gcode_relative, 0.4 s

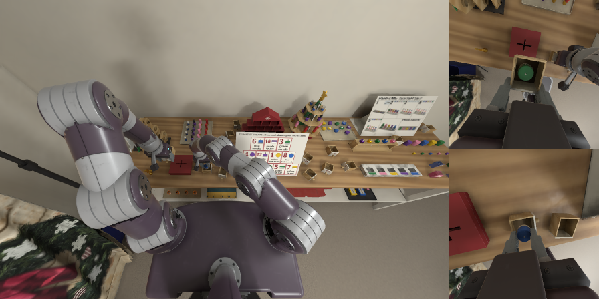R 452 122 80, 1 -11 -99, -1 -99 11, 28. L 378 287 297, 17 -1 -99, -1 -100 0, 52. Base. Head 0 57. Camera 13 2 939, 54 0 -84, 0 -100 0

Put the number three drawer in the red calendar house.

T1 G91 G1 X-0.1 Y-1.5 Z0.0 A0.0 B0.0 C0.0 S0.0
T2 G91 G1 X-0.5 Y-1.5 Z0.4 A0.0 B0.0 C0.0 S41.7
